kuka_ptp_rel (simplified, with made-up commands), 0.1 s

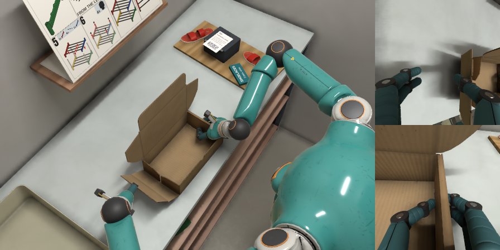R joints 103 52 -95 126 -146 90 16, 520 -123 27, 70 -14 -70, -5 -99 14, 6, tips 0 -11 143, 12 13 146, -12 11 146. L joints 75 90 -52 107 -81 56 -53, 545 287 94, 33 -37 -87, -3 -93 38, 63, tips 0 40 146, 12 -39 147, -12 -39 147. Torso joints 408. Base. Camera 121 565 1195, 32 -47 -82, -83 -56 0

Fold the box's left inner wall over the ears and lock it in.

R: PTP_REL {A1 -0.08, A2 -0.02, A3 -0.04, A4 -0.06, A5 -0.06, A6 -0.07, A7 0.01}
R: GRIP(0.0)
L: PTP_REL {A1 1.13, A2 -0.42, A3 -0.50, A4 0.76, A5 0.27, A6 -0.54, A7 1.47}
L: GRIP(63.5)
